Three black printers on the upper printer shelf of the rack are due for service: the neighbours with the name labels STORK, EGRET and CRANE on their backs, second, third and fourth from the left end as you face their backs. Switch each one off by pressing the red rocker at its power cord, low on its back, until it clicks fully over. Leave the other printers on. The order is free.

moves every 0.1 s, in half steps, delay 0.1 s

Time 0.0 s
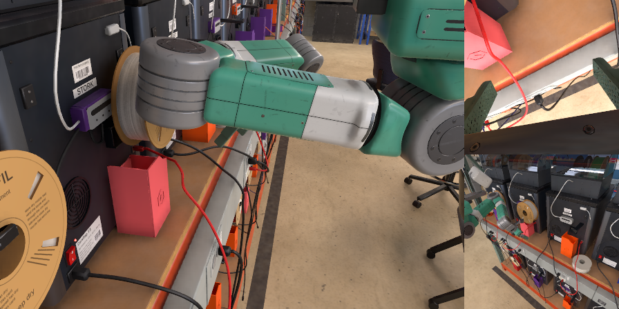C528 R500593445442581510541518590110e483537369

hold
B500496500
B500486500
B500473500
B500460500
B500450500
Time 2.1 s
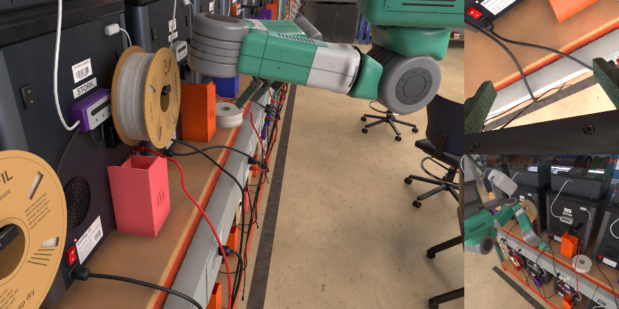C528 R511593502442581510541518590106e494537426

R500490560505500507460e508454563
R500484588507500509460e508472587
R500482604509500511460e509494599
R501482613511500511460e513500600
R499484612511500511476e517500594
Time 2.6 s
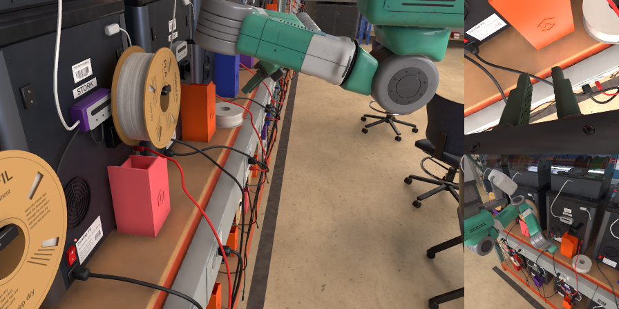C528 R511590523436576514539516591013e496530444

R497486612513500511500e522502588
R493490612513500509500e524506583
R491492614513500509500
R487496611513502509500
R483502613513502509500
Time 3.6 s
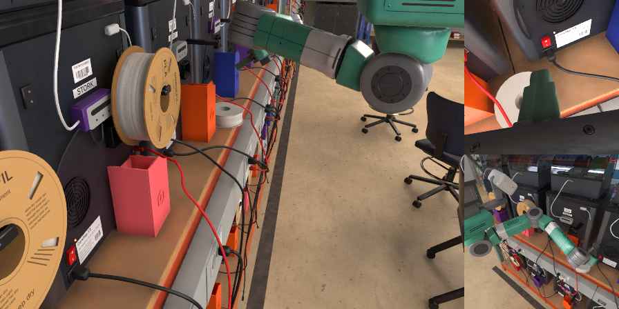C528 R504589581425560529538503592000e511537486

R489506535
R495504510
R498502500
hold
R498504500
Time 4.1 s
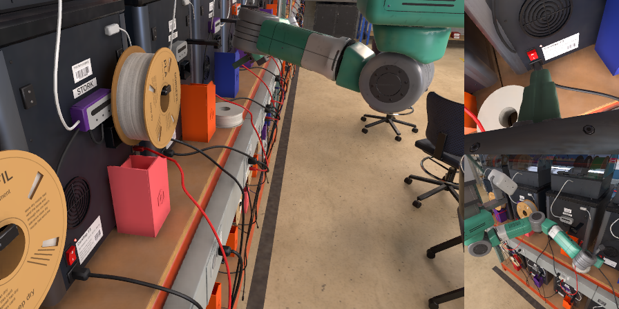C528 R502590588424558531538500592000e514542490

R482520502
R463538507
R447554509
R439562510
R439566510
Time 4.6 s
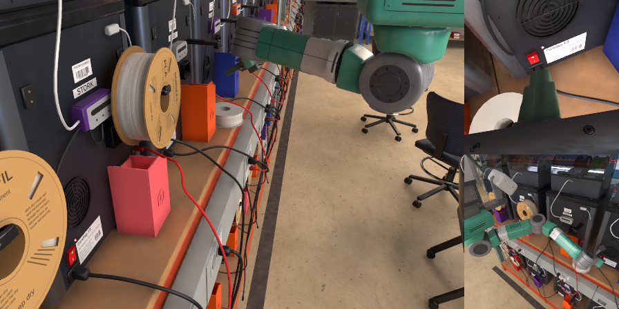C528 R493599590425558531538500592000e514546490

R443560509
R451550507
R461540506e504516502
R469526505e504510504
R475514506
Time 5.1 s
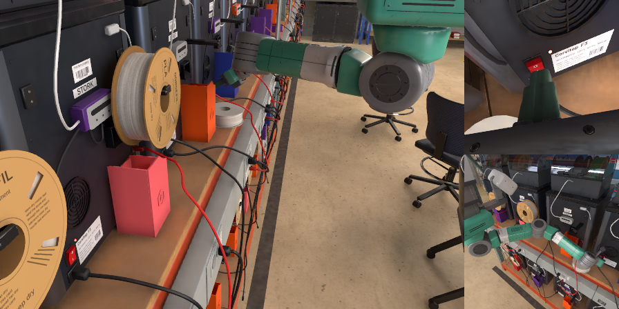C528 R480612592424558531538500592000e514555491

R480508504
R482502504
hold
R492500501
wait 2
R510488499
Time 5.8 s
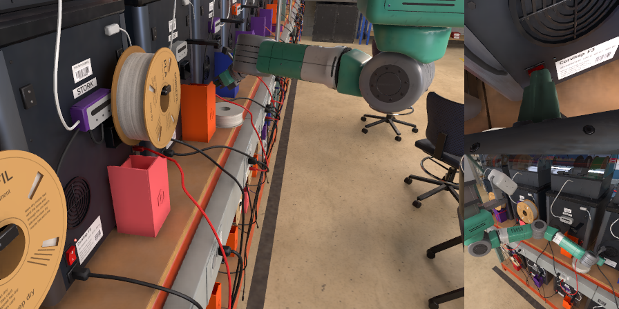C528 R477614593425558531539500592000e514557491

R533474495498500498500
R558462485497500492500
R571454473495500485500
R575452455492500479500
R576454437488500475500e474456461
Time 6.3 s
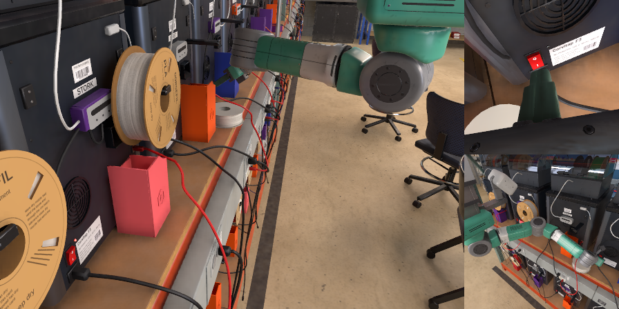C528 R487606589428562530539500592000e512552489

R566460418489500473500e467456447
R553466405489498471500e464464436
R536474393488496475500
R521480389490496479500
R507488384492496483500
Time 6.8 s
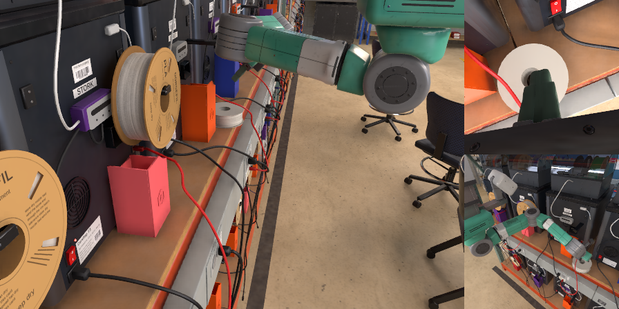C528 R503596567444579524538499592000e503542473

R499492383493496487500
R491496383495498491500e472490395
R485498388497498494500e478490391
R479500387498496498500e486494392
R475502387500494502500e493498387
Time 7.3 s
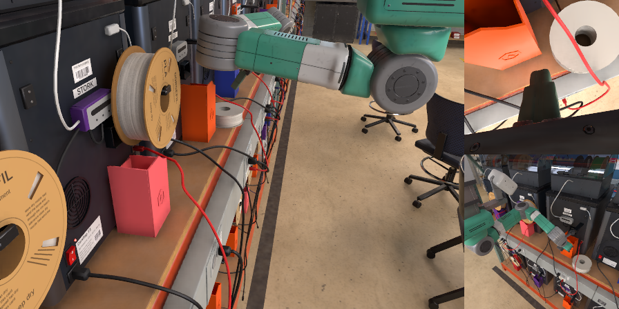C528 R502594537452586519536500593000e494540447

R469504387501486506500e500498394
R465506386501476510500e505496402
R456510389503470514500e512496417
R448516393502470520500
R439522406502476526500
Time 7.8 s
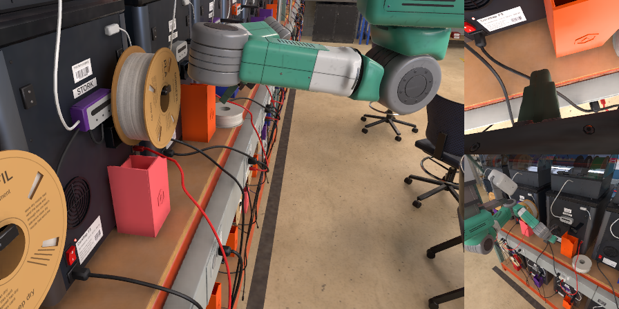C528 R492595507443581513521499598000e494539419

R429530419503482530500
R428532437503490530500
R432532453501498528500
R445526467500502522500
R460520478500504516500
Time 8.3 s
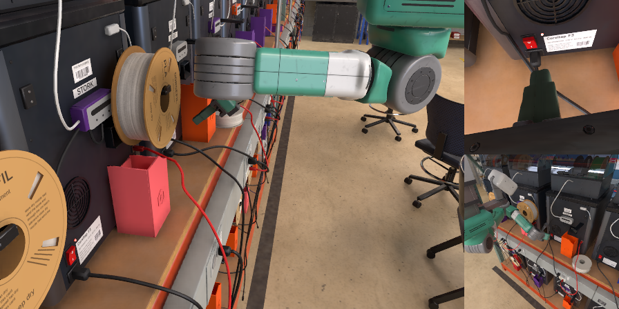C528 R474603488423564507508500600000e498542403

R477510490501502510500
hold
R500500500
hold
R498504500
R482516504
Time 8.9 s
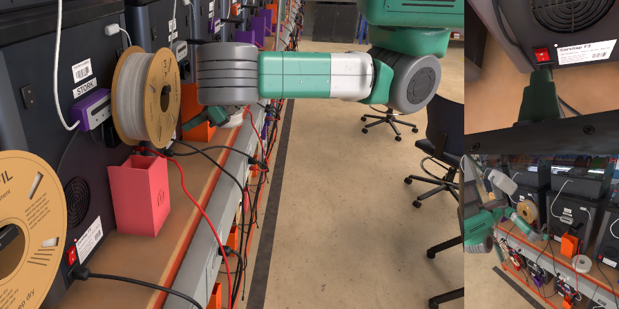C528 R468605485419557508510500600000e499543400

R463528511
R459530512
R463528511
R469520507
R476512504
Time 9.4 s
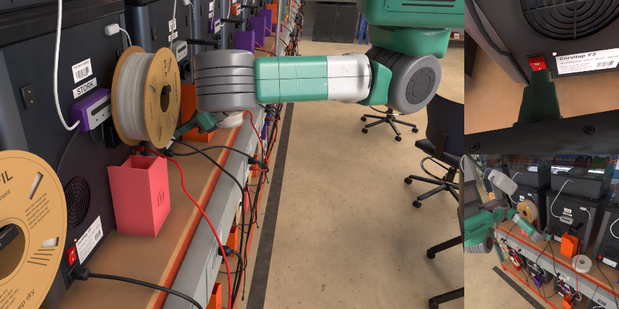C528 R460612487419558508510500600000e498547402

R480506504
R484502504
R488502503
R492502501
hold
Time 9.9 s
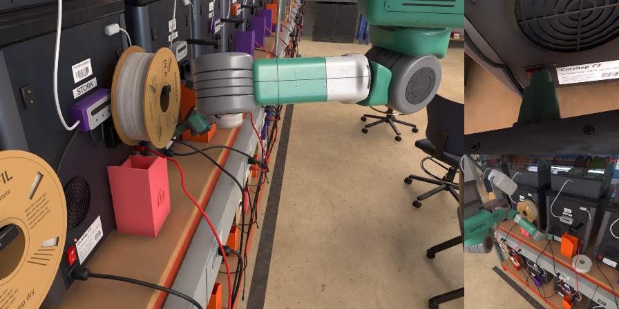C528 R456613488419558508510500600000e498548403

hold
R510490497e502488500
R533476491500500498500
R558464481499500490500
R569456472498500484500
R574456457498500476500
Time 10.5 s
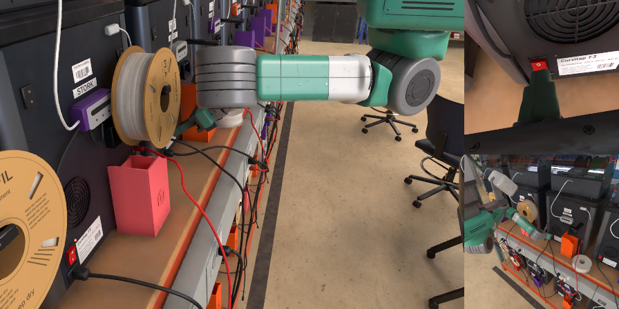C528 R463609486420560508510500600000e499544401

R572458443497500468500
R565462426496500461500
R554466417496502461500
R539474403497504468500
R524480394496504474500
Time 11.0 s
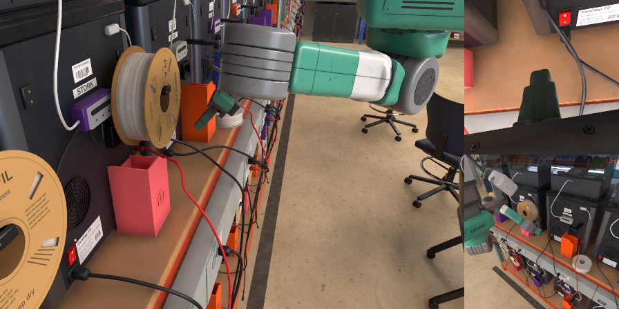C528 R480598469441580506510500599000e512532381

R513486389498504482500e610486402
R501490388499506488500
R495494387
R491496389
R487498388500498502500
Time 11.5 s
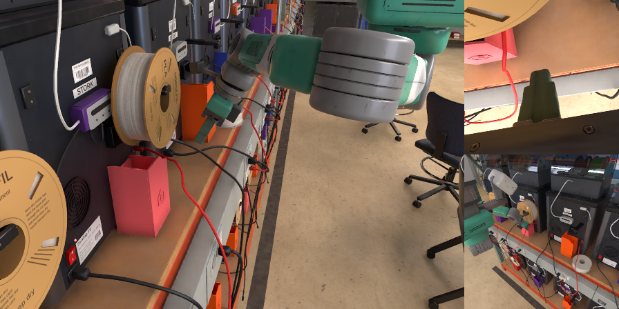C528 R482594440453588507515500599000e541530356

R485500388499496506500e606514462
R482502390499492508500e597514471
R478502389501490510500e588522478
R474504391501492512500e580526483
R468506390501492514500
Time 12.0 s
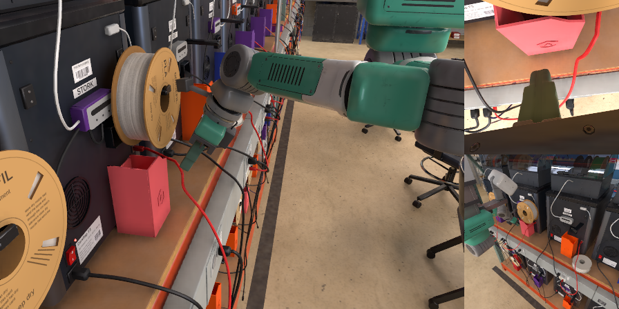C528 R477594410448585506510499599000e568536346

R460510396500492516500
R451514401500494520500
R438520410500496524500
R429528421499496528500
R427532441499496530500
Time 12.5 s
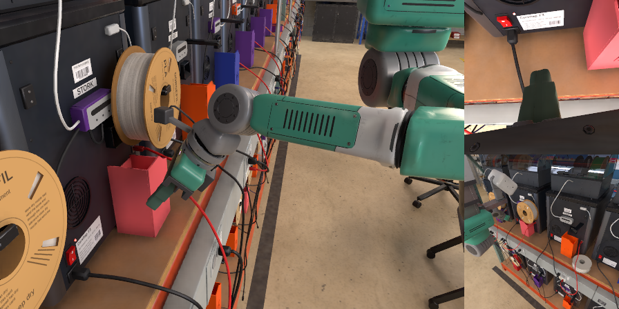C528 R465598383435576504505499600000e581547343

R432532457499496530500
R442528472500496524500
R458522482500498518500
R477512492
R492502499500500504500
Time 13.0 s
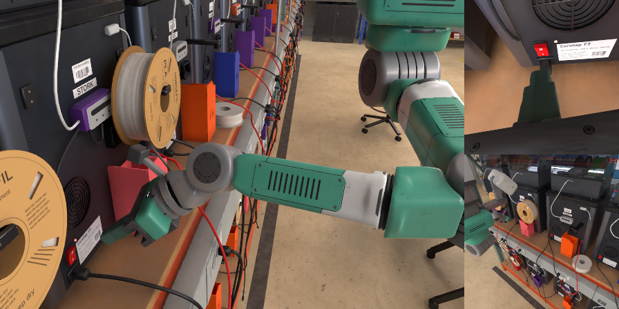C528 R448605371419559502502500600000e578565344

R498498502
hold
R498502502
R482514504
R463526507
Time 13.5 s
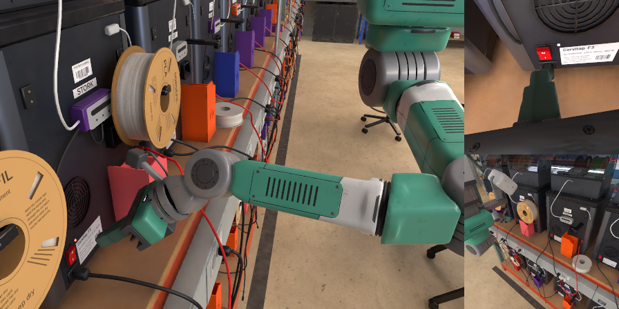C528 R447606371418558502502500600000e578567344

R457530508
R461528504
R467520505
R473514506
R480506504500498502500
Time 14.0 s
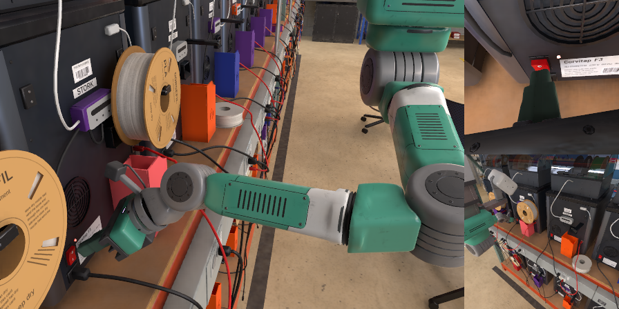C528 R437613373418558502502500600000e568571346

R484502502
R490500501
hold
hold
R510488499500500498500
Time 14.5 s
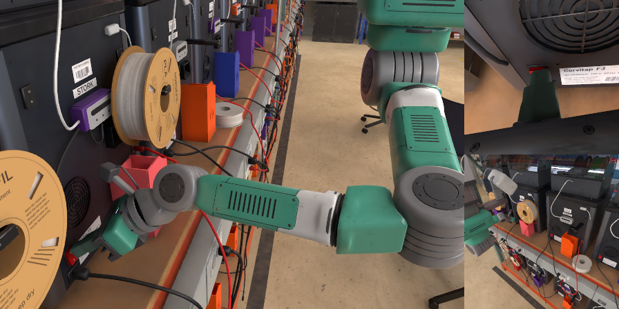C528 R435613373418557501501500600000e565572347

R532476497500500496540
R559464494501500492540
R575454491499500486540
R587450492500502478540
R597450493501502472540
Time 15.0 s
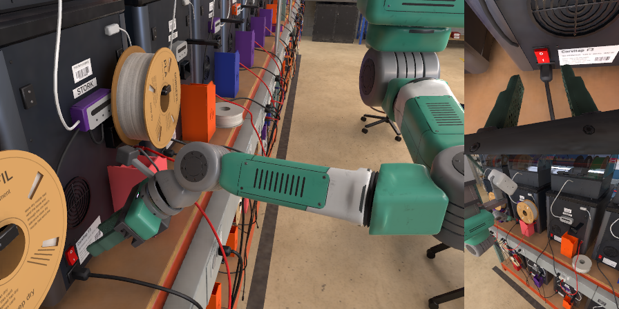C528 R448605372423564501501500600055e574563344

R603450496501502468540e556400501
R599452497499502466526
R583462498499502468500
R566470498500500474500
R538482500502500484500
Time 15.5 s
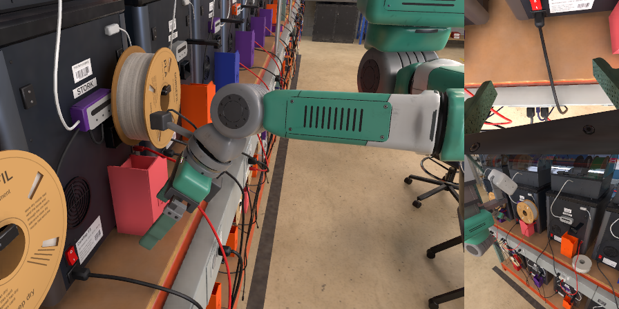C528 R472593370443582501502501600110e588539344

hold
hold
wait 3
R500500498
hold
hold
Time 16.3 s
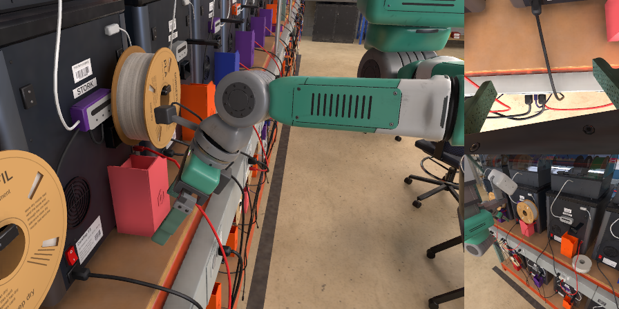C528 R475591370447585501503500600110e590535345

hold
hold
hold
hold
hold
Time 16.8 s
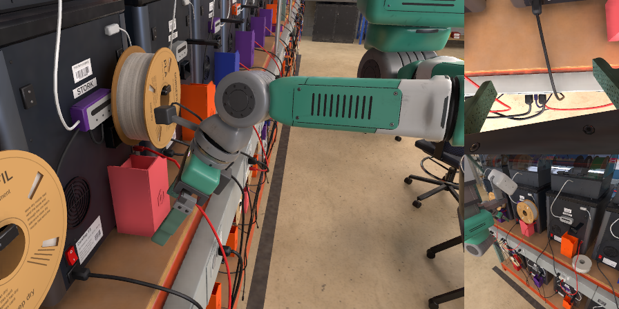C528 R475591370447585501503500600110e590535345

hold
hold
hold
hold
hold
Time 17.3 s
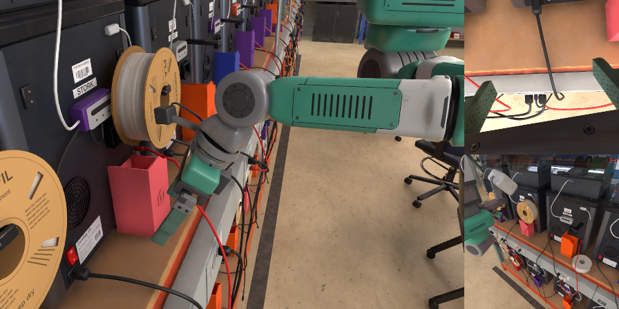C528 R475591370447585501503500600110e590535345

done
